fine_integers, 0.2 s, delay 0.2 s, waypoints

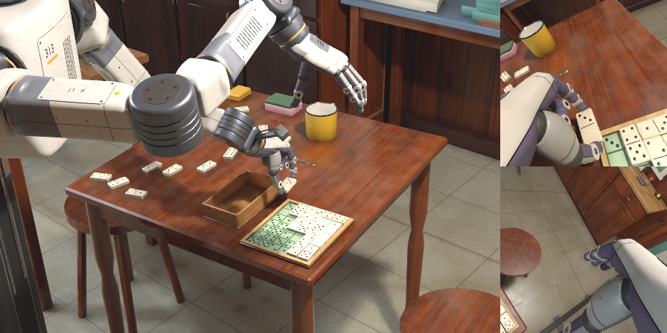R 625 17 374, 0 0 -100, 100 0 0, 96, tips 15 -12 123, 21 106 124, 4 106 125, -13 107 122, -28 104 102. L 522 250 63, 26 -4 -97, -35 -93 -6, 30, tips 15 -15 124, 15 -75 126, 6 -45 63, -10 -42 56, -22 -42 51. Base. Camera 687 -1289 983, -14 86 -49, 99 13 -5
62470,1685,37441,22213,22210,-6,9600,1493,-1202,12307,2112,10563,12425,394,10632,12533,-1255,10667,12163,-2813,10435,10223,52152,24961,6344,-30504,5647,-4127,3003,1506,-1511,12430,1542,-7509,12551,638,-4519,6259,-1033,-4221,5596,-2204,-4188,5053,0,0,0

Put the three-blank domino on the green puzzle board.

62469,1691,37455,22215,22210,7,9600,1492,-1200,12307,2112,10562,12425,393,10631,12533,-1256,10666,12164,-2814,10435,10224,52574,21143,4096,-30296,6987,-4191,1431,1541,-2677,12300,1599,-6231,12345,640,-4521,6250,-1055,-4241,5586,-2130,-4083,5174,12,-10,0
